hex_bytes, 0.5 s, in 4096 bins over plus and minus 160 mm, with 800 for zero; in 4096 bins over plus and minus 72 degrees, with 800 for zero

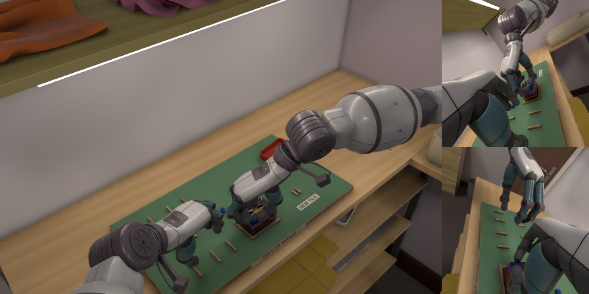R 49 735 630, -5 100 -1, -99 -5 -16, 3, tips 24 41 133, 27 72 136, 9 55 79. L -62 701 543, 17 94 30, -48 34 -81, 62, tips 21 -17 153, 34 -98 154, 9 -99 154. Base. Camera 799, -2 63 78, 100 3 0

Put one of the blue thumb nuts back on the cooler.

800800800800800800E687FE7BE8067F18767FB8007EA87F8008008008008008007B9800800800800800800800800800800800800
